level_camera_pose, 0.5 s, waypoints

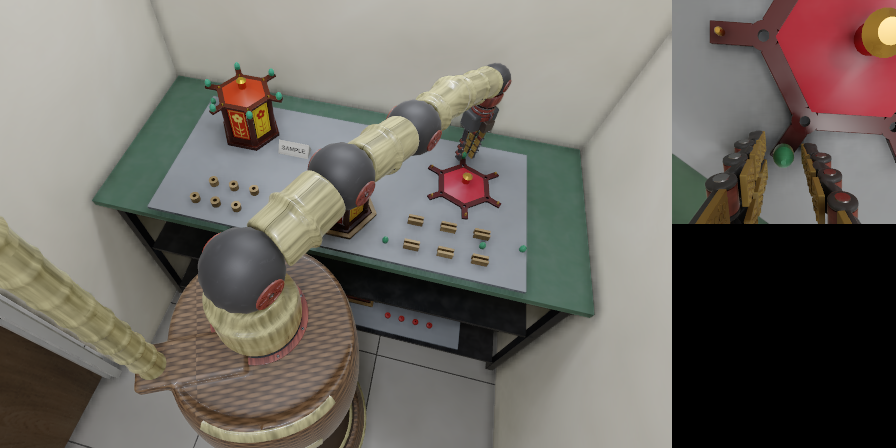R 428 994 907, 0 100 -1, -88 0 -48, 30. Base. Camera 1039, 1 84 54, 100 -2 0
R607748477500600499412500452030 B500500500

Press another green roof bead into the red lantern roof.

R603737476
